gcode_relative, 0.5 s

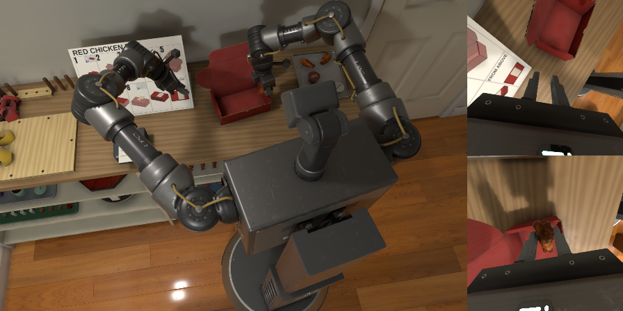R 559 -123 115, 0 -15 -99, -100 0 0, 32. L 616 187 182, 0 -46 -89, -98 -17 9, 24. Base. Camera -205 249 1226, 43 -13 -90, -33 -94 -3

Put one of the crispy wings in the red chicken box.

T1 G91 G1 X5.5 Y43.4 Z-79.0 A0.3 B0.1 C0.5 S0.0
